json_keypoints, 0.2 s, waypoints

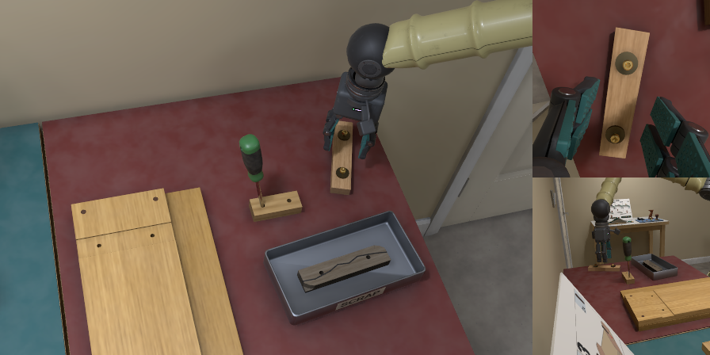R 744 -379 70, 1 0 -100, 80 60 1, 54. Base. Camera 274 316 1099, 39 -41 -82, -64 -77 8
{"arm": {"points": [743.7, -379.6, 190.5, 715.0, -401.4, 70.3, 773.9, -357.2, 70.7]}, "base": [0.0, 0.0, 0.000]}

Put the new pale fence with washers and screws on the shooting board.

{"arm": {"points": [763.8, -397.6, 189.4, 738.1, -422.8, 69.1, 791.7, -372.3, 69.6]}, "base": [0.1, 0.0, 0.000]}
